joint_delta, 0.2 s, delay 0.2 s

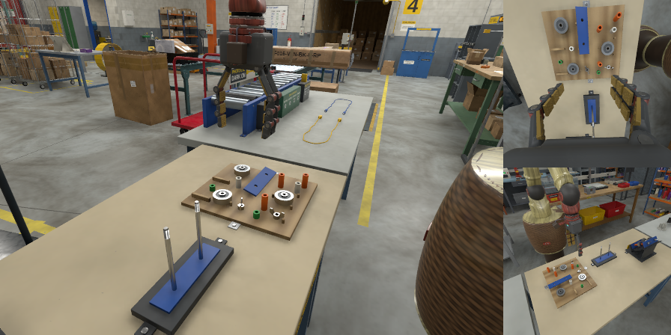R joints -24 18 22 96 0 44 -86, 554 228 213, 1 0 -100, -94 -33 -1, 100. Torso joints 325. Base. Camera 145 611 396, 63 -63 -45, -70 -72 3

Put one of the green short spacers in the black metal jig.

R488511538527500423658458 B500500500
